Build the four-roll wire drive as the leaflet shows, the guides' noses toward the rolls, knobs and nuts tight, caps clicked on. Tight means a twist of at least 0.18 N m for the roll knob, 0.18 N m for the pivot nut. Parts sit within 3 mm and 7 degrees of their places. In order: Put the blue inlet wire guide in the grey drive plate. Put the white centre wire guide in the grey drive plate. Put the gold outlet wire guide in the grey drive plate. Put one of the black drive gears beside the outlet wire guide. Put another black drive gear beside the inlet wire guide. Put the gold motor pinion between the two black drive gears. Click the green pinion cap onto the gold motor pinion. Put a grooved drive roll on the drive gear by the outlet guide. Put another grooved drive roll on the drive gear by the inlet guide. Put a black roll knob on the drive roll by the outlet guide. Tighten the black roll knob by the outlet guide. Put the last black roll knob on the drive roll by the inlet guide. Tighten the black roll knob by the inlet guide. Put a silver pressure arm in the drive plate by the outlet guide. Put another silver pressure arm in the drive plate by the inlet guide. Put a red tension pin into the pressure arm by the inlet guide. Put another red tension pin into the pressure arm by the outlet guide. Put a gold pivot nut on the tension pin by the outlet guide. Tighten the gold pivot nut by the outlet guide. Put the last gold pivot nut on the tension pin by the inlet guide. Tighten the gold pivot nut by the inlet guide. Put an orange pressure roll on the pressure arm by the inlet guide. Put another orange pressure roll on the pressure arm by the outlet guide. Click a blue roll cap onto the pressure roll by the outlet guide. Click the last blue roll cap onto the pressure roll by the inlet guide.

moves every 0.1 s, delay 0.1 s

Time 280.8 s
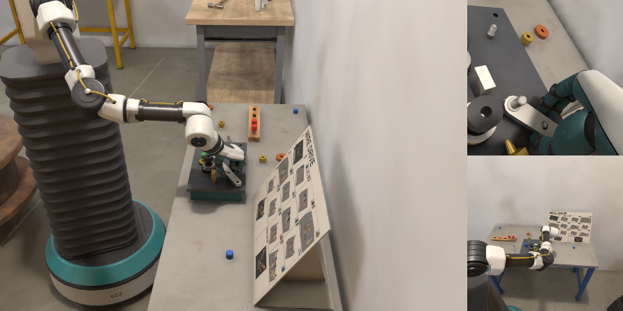C535 R495707525500600500585500552017t514530624i524562625m506562625r490543556l478542550e398641527

R499504501
R499498501500500500500
hold
hold
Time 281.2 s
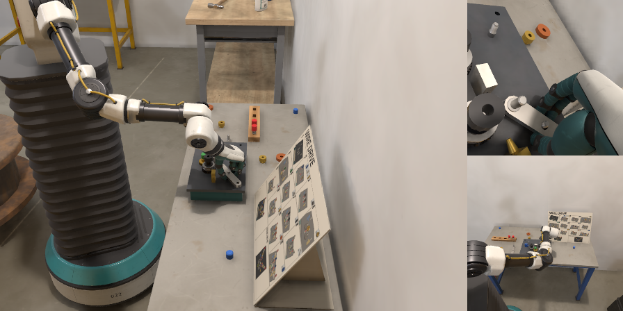C535 R494708525500600500585500553017t514530624i524562625m506562625r490543556l478542550e399641528

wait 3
R499498502
hold
R500498502
hold
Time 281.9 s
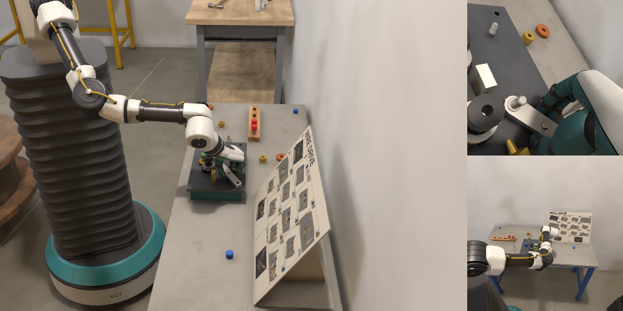C535 R495708525500600500585500552017t514530624i524562625m506562625r490543556l478542550e399641527

hold
Rt501509498i499496499m500496499
Rt500503499i500499499m500499499
R499497501t500499500i500501500m500501500
Rt500497500i500503500m500503500
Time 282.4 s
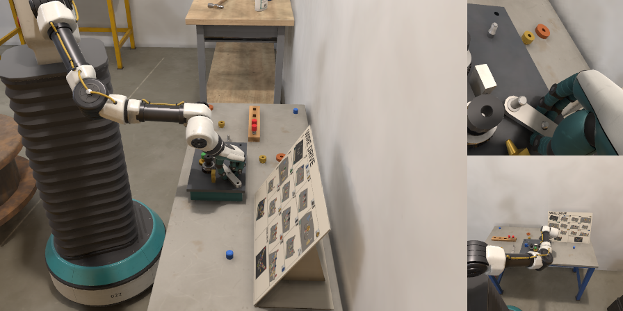C535 R495708525500600500585500552018t514529624i523562625m506562625r490543556l478542550e399642528

Rt500496500i500505500m500505500
R499498501
Rr500499501l500499501
Ri500502500m500501500r500500503l501497503
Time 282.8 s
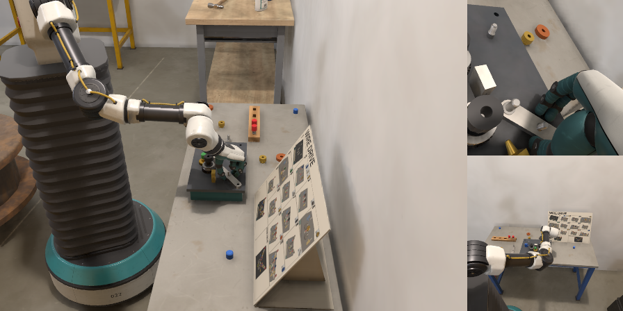C535 R495708525500600500585500552027t514525624i524567625m506567625r490543556l478542550e399641527

Rt501500500m500501500r500499504l500499504
Rr500497505l500499503
Rr500497504l500499505
Rr500498503l501499504
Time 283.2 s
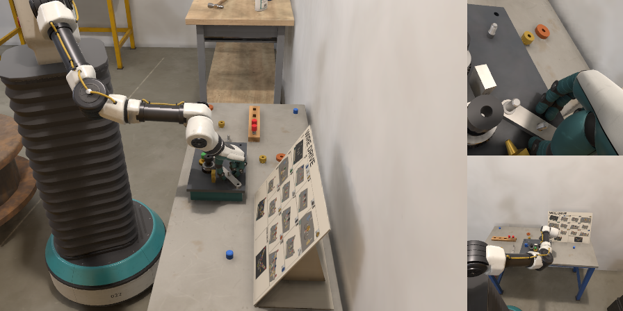C535 R495708525500600500585500552029t515525624i524569625m506569625r490541561l478540554e399641528

Rr500500502l501500504
Rr500500502
hold
Rr500501501
R499497501t500498500i500502500m500502500r500501501
hold
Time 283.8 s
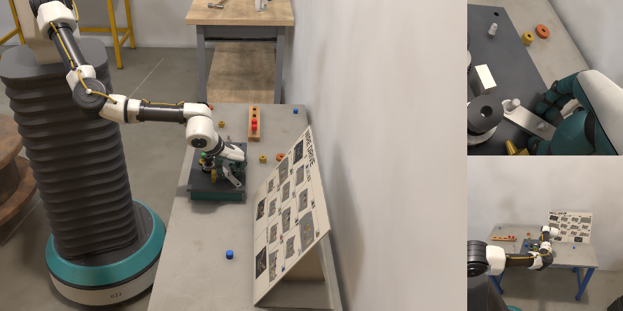C535 R495708525500600500585500552029t515525624i524569625m506569625r490539565l479539560e399641528

R499490502
R498479504499500500500
R497468512499497500500
R494462526500491500500
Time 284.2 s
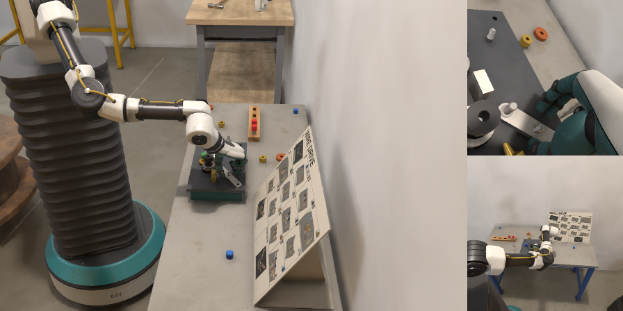C535 R495704525500600500585500552033t515523624i524570625m506571625r490540566l479539560e398640525

R491464540500486500500
R490472550500482500500
R489482557500479500500
R489490560500477501500
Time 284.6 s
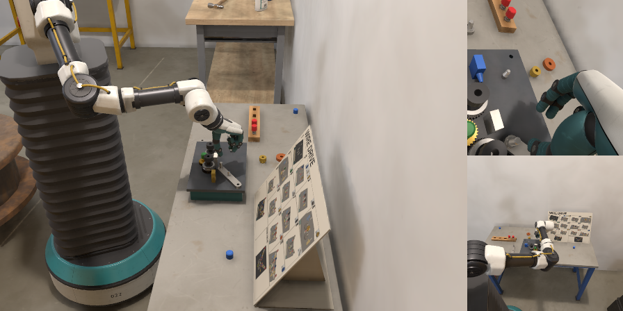C535 R492691539500600499575500566033t515523624i524571625m506571625r490540566l479539560e395636521

R489495560500475501500
R489498560501475500500
R489501560501475500500
R488503560500475500500
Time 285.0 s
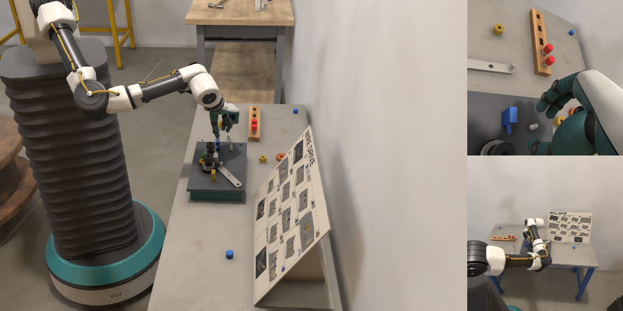C535 R488689563500600499549500587033t515523624i524571625m506571625r490540566l479539560e399645531

R488509559500476501500
R489515556500477501500
R491523550500479500500
R492530540500482500500
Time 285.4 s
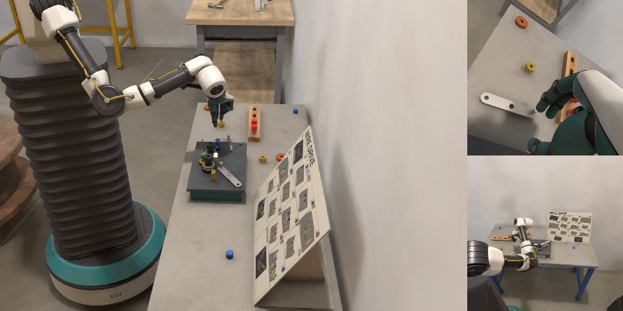C535 R484693586500600499518501598033t515523624i524571625m506571625r490540566l479539560e405656551

R494532526500488500500
R496529514500493500500
R498519506500496500500
R498509502
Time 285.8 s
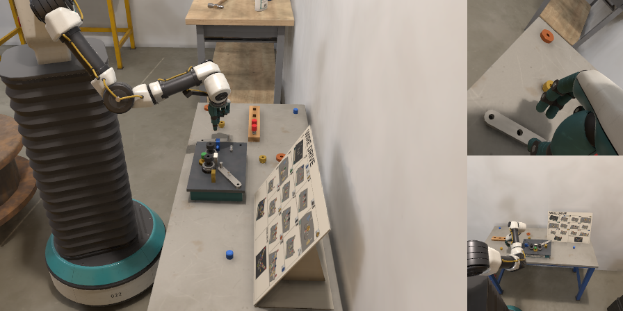C535 R482704598500600500500500600033t515523624i524571625m506571625r490540566l479539560e407660566

hold
hold
hold
hold
hold
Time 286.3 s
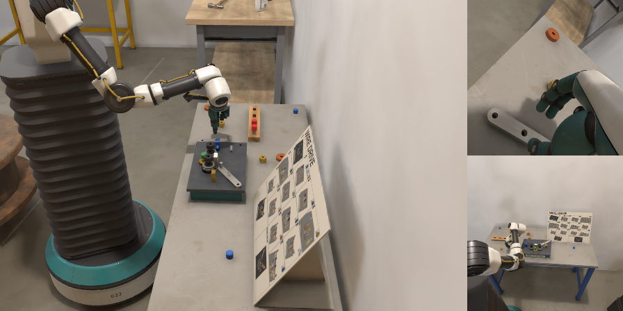C535 R481708598500600500497500600033t515523624i524571625m506571625r490540566l479539560e407660567

R501506500
R502515500
R501522500500501499500
R500524501
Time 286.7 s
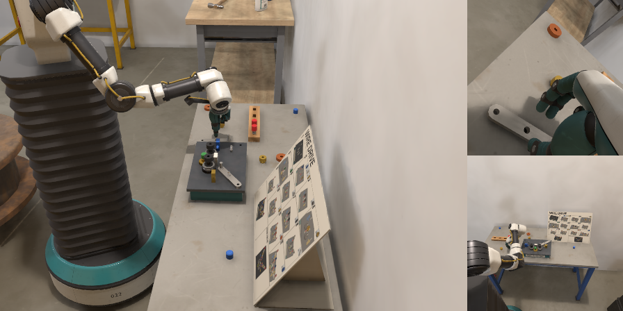C535 R482712598500600500497500600033t515523624i524571625m506571625r490540566l479539560e408660568

R499523501
R499517501
R499509500
R499502500
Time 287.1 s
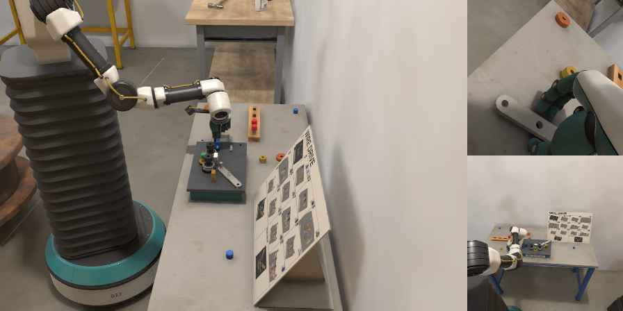C535 R482721598500600500498500600033t515523624i524571625m506571625r490540566l479539560e408660571

hold
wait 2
Rt500505500i500497500m500496500
hold
Rt500505500i500497500m500496500
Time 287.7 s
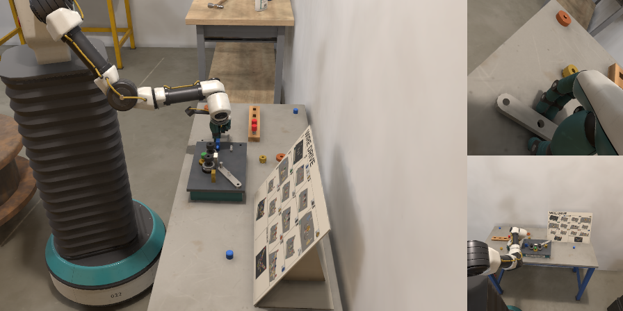C535 R482722598501600500498500600029t515525624i524569625m506568625r490540566l479539560e408660571

Rt500505500i500497500m500496500
Rt500504500i500497500m500495500
Rt500504500i500497500m500495500
Rt500500499i500497501m500501500
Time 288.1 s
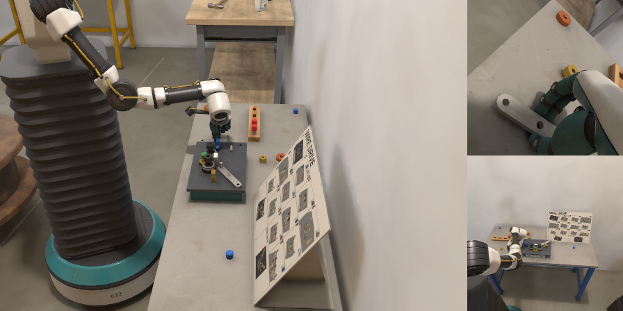C535 R482722598501600500498500600020t515529625i524565625m506564625r490540566l479539560e408660571

Ri500496501m500501500
Rt500503499i500500499m500498499
Rt501509499i500499499m500495499r500500499l500500499
Rt501514497i499497498m500493498r500500497l500500497
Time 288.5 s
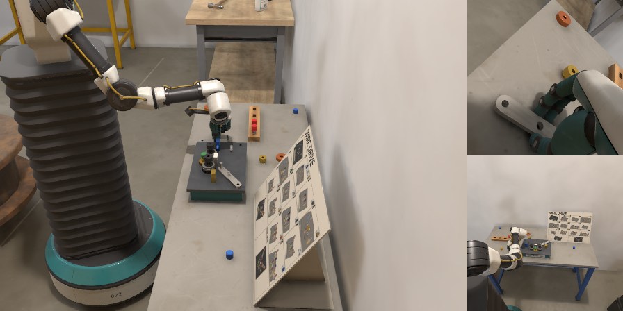C535 R482722598500600500498500600020t515529624i524564625m506564625r490540566l479539560e408660571

Rt501514497i499495499
R499497501i499494498m500493497r500500497l501500497
R499486501r500500497
R500473499501502501500r500500497l501501498
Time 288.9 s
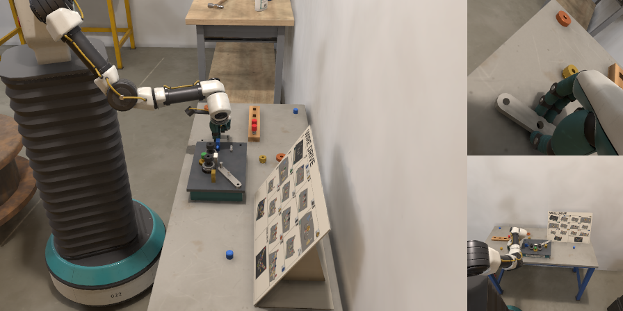C535 R482722598501600500498500600018t515531624i523564625m506563625r490540562l479539556e408660571

R501463496500514500500r500500497l500500498
R501462493500527500500
R502464491500536500500r500501497l500500498
R503468488501539500500
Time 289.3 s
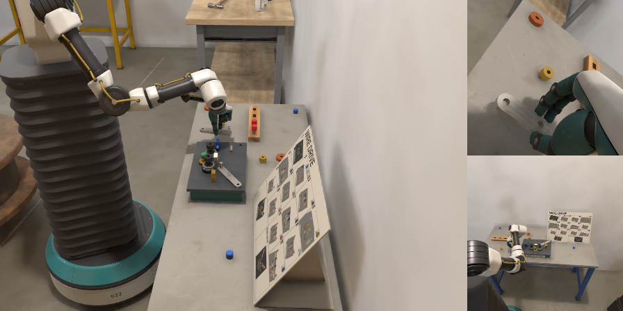C535 R483708596500600500522500597017t515531625i523564625m507563625r491540559l479539554e403662565

R505474486501539500500
R505478485500539500500r499501499l500501499
R507482483500539500500
R507485482500539500500
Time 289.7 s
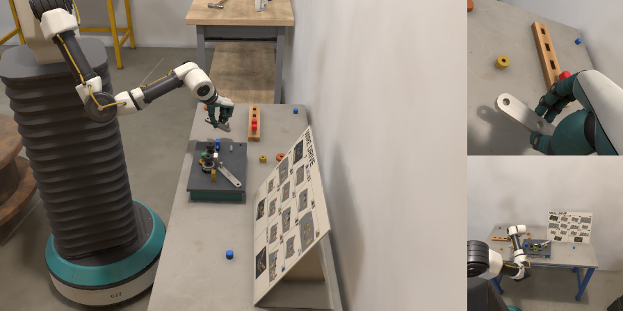C535 R485698590500600500570500572017t515531625i523564625m507563625r490541557l479540552e394664556

R508488480500539500500r500502499l500501499
R507490479500539500500
R508492477499539500500
R508495476499539501500
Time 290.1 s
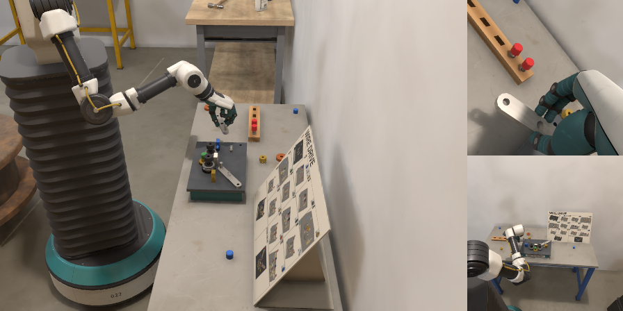C535 R489694581501600501597499526017t515531625i523564625m507563625r490543556l478542551e390666557

R509496476499540501500
R510497475499540501500
R510500473499540500500
R510504472499538500500
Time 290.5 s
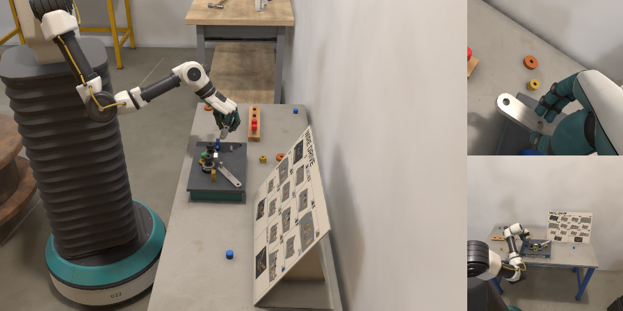C535 R493693571500600501596500472017t515531625i523564625m507563625r490543556l478542551e392667563

R508511476499529501500
R506515483499519501500
R502511492499510500500
R500504498
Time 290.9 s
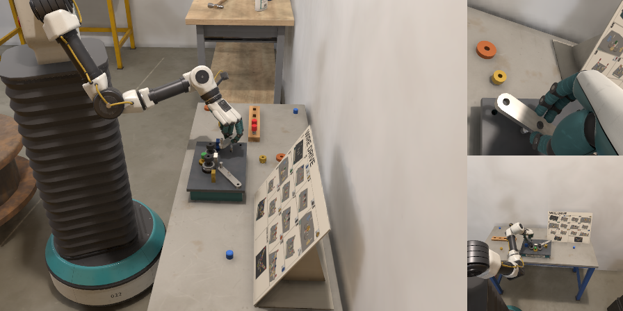C535 R496697562500600501580500440017t515531625i523564625m507563625r490543556l478542551e397665567

hold
hold
hold
R499499501
R499502501
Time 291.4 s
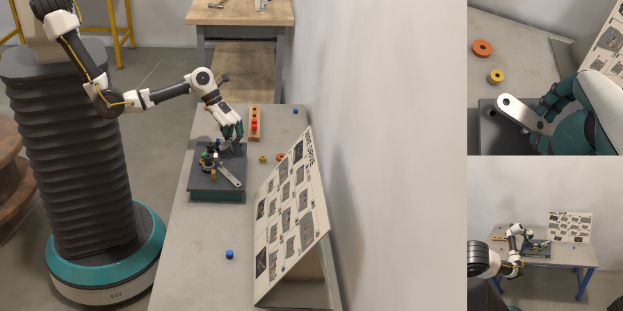C535 R496698562500600500579500438017t515531625i523564625m507563625r490543556l478542551e397665568

R499504501500499500500
R499505501
R499504500
R499504500
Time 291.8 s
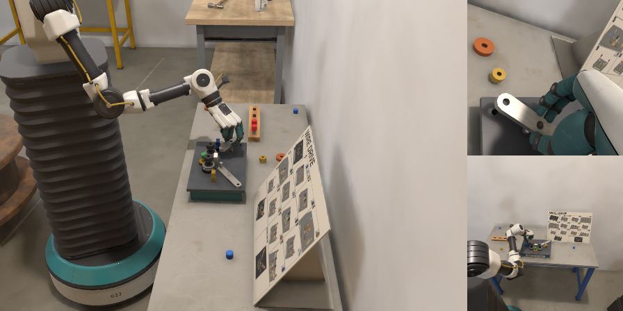C535 R496700562500600500579500439017t515531625i523564625m507563625r490543556l478542551e397666568

R499504500
R499504501500499500500
R499504501
R499505501
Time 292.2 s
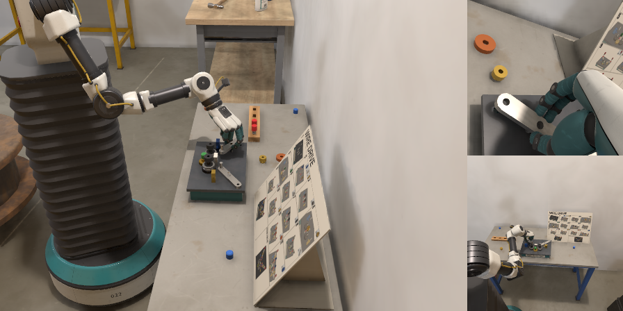C535 R496702562500600500579500439017t515531625i523564625m507563625r490543556l478542551e397666568

R499505501i500496499m499493497
R499504501
R499503501500499500500
R499504500
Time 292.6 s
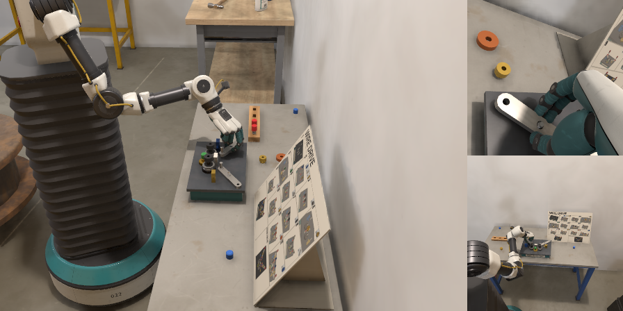C535 R496705562500600500580500440018t515531625i524564625m506563625r490543556l478542551e396666569

R499505500
R499505501
R499504501
hold
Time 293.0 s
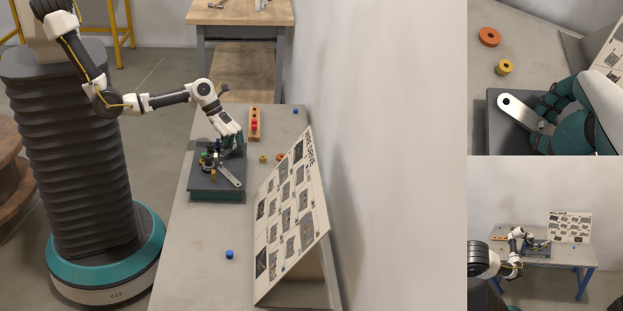C535 R496708562500600500580500440018t515531625i524564625m506563625r490543556l478542551e396666569

hold
hold
Rt500509497i499496499m500494498
R499499501t500503499i500499499m500498499
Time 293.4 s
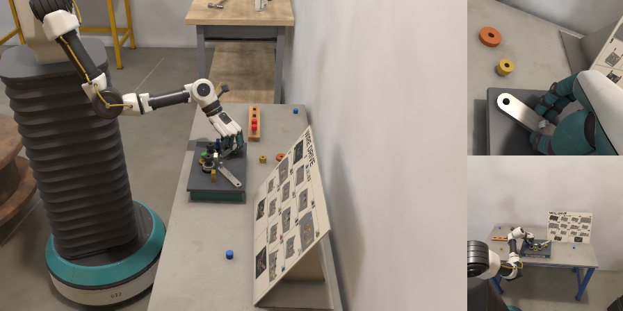C535 R496708562500600500580500440017t515531624i524564625m506563625r490543556l478542551e396666569

R499498501t500499500i500501500m500501500
R499495501t500497500i500503500m500503500
R499486502t500495500i500505500m500504500
R501476505500499500500
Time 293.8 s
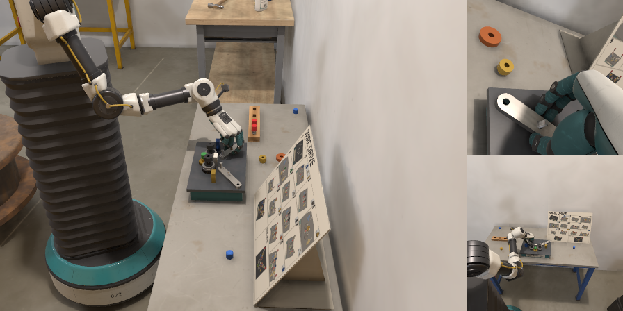C535 R496707562499600500580501440022t515529624i524567625m506566625r490543556l478542551e396666569

R507473519500494500500t500496500i500500501r500498502l500499502
R514476535500488500500t500498500i500499500m500501500r500499504l500499503
R519484547500483500500t500499500i500499500r500497504l501497504
R521490552500480500500r500499505l501499505
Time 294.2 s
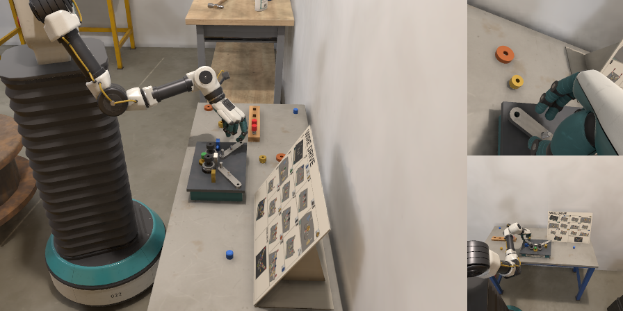C535 R500698571500600500586501449029t515525624i524568625m506568625r490542559l478541553e399665573

R521493553500477500500r500500504
R521493553500476499500r500500504l500500503
R521493553500476499500
R520493552500477499500r500500502l500500502
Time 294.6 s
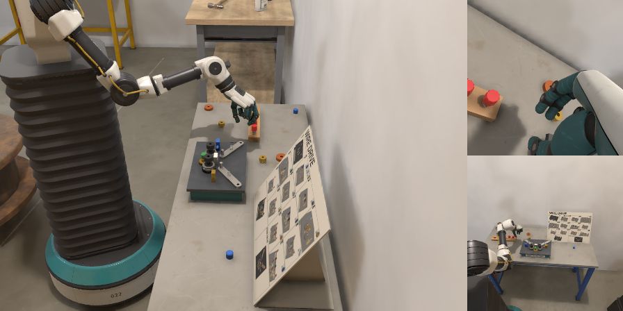C535 R509696592499600500598501479029t515525624i524568625m506569625r490541564l478539558e406662586

R519494549500480499500r500500502
R516497543501484500500
R511503531501489500500
R507508519
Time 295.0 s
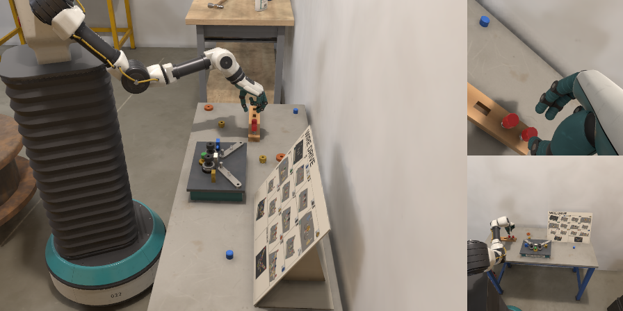C535 R516695609499600500600501503029t515525624i524568625m506569625r490540566l478539560e413656597

R502507510500498499500
hold
hold
hold
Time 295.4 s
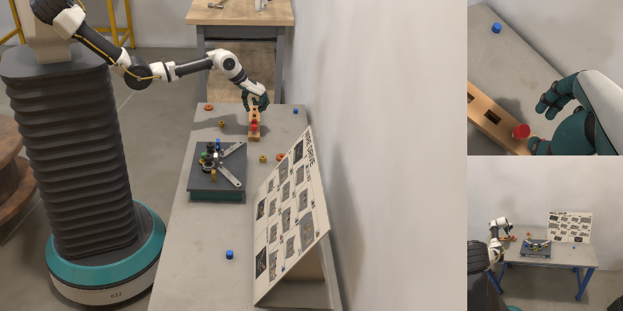C535 R518697614500600500600500508029t515525624i524568625m506569625r490540566l478539560e415654600

hold
R500507500t500501500
R500516499
R500523499
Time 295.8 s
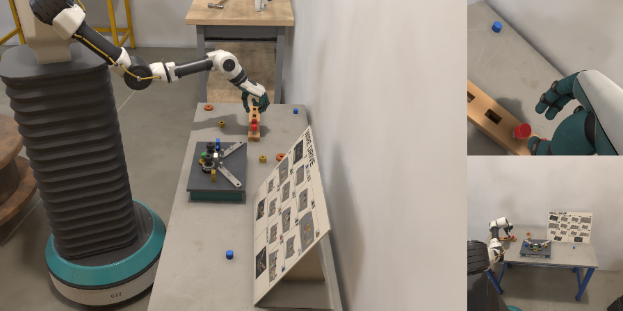C535 R518699614500600500600500508029t515525624i524568625m506569625r490540566l478539560e415654599

R499525500
R499523501
R498518501
R499509501
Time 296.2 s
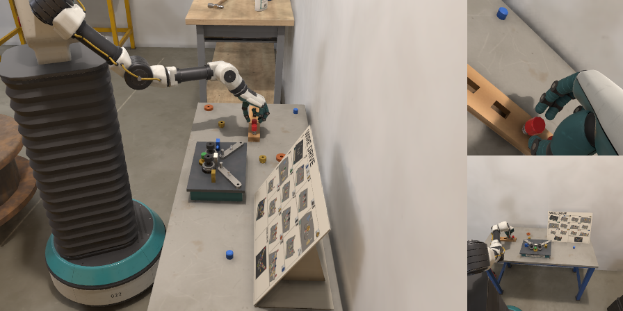C535 R519709614500600500600500508028t515525624i524568625m506569625r490540566l478539560e416654599

hold
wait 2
R498498500
hold
Rt500505500i500496500m500495500
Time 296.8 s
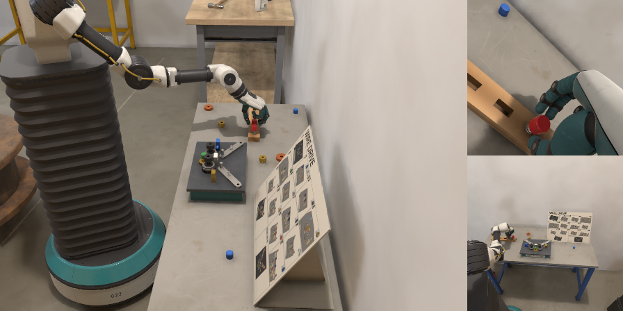C535 R519711614500600500600500508028t515525624i524568625m506569625r490540566l478539560e416653599

hold
Rt500505500i500496500m500495500
Rt500504500i500496500m500495500
Rt500504500i500496500m500495500
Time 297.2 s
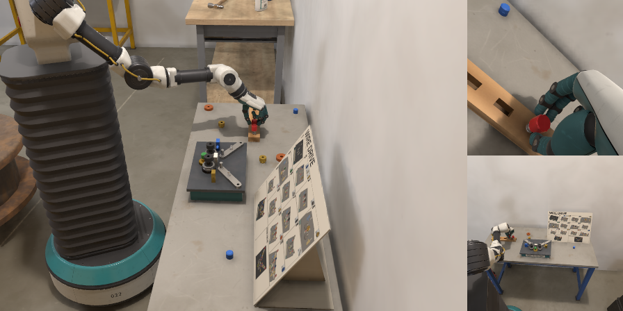C535 R518711614500600500600500508019t515530624i524565625m506564625r490540566l478539560e416653599

Rt500499500i499500500m500495500
Rt500504499i499498500m500499499
Rt501512496i499495498m500497497r500500497l501500498
Rt501515495i499494498m500496497
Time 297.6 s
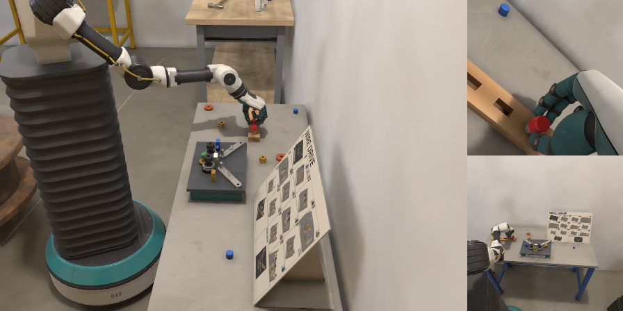C535 R518711614500600500600500508017t515530625i523563626m506560626r490540566l478539560e416653599

Rt501513496i499494498m500495498r500500497l501500497
R499491501i499493498m500494498r500500497
R499479500i499492498r500500497l500500498
R497465495t501512497r500500497l500500498
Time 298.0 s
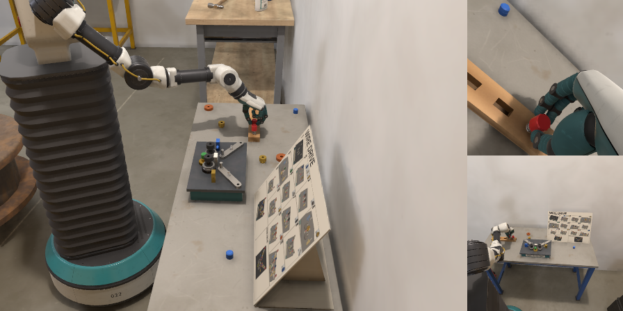C535 R518711614500600500600500508014t515533624i524563625m506561625r490540563l479539557e416654599

R493456485
R489457471t501514496r500500497l500501498
R484468457t501516494i499491497m500493497l500501498
R481480447501501501500t502518494i498490497m499492497r500501498l500501498
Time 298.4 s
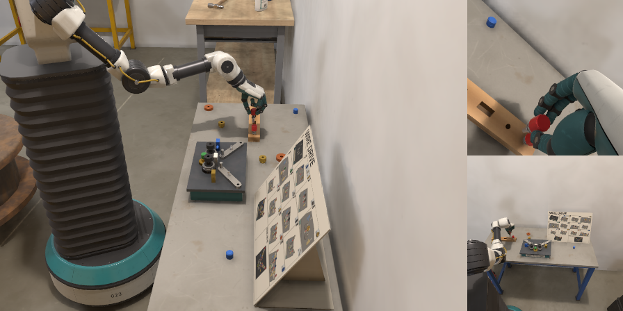C535 R517696608501600500600499508014t515533624i524563625m506560625r490540559l479540554e413656595

R480488443l500501498
R480491444t502517494r499501499
R481495449r499501499
R484499459
